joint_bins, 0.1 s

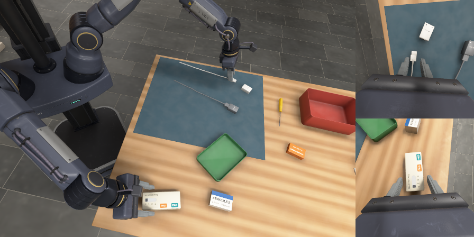R joints -31 79 -26 41 43 46 116, 679 166 37, 26 55 -79, 90 -43 0, 66. L joints 79 39 34 69 144 -46 -2, 367 718 34, 23 20 -95, 64 -77 0, 30. Torso joints 518. Camera 800 150 708, -43 30 -85, 48 87 6

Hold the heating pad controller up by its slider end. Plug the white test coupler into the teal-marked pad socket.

129 130 128 126 128 127 128 153 128 130 127 127 127 129 128 69 128
